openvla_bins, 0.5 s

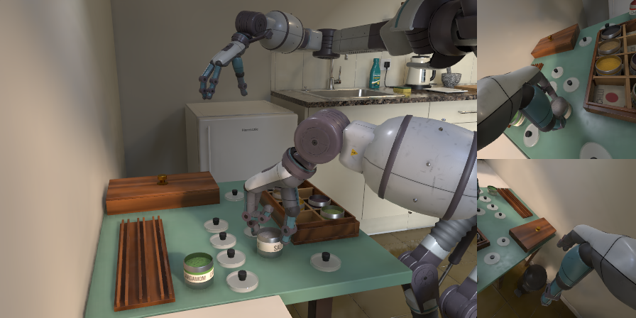R -40 -221 1293, 0 96 27, -83 16 -54, 119, tips 21 -14 152, 30 130 154, 6 130 155. L 63 149 804, 0 96 28, 82 16 -56, 31, tips 22 -22 153, 22 -91 155, 9 -55 91. Base. Camera 1196, -1 -96 -28

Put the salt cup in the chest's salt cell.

128 128 128 128 128 128 255 128 128 128 128 128 128 128 128 128 128 113 124 128 128 128 32 128 126 128 128 131 128 128 128 124 128 128 128
